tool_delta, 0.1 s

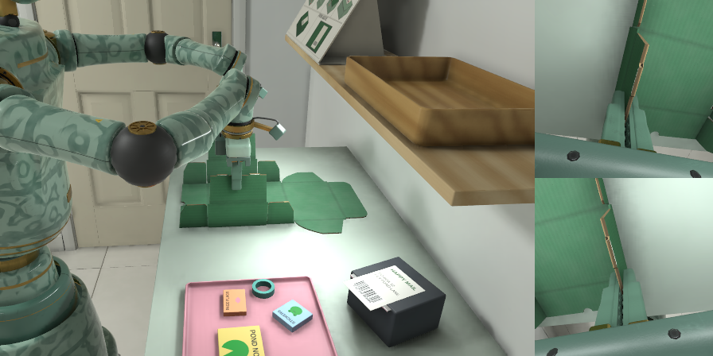R -53 443 888, -1 100 10, 13 10 -99, 2. L -82 443 1122, 2 100 -9, 13 -9 -99, 2. Base. Camera 1366, 1 43 90, 100 -3 0

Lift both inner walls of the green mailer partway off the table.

R499514502511501500498 L500486502489501500498 B500500500
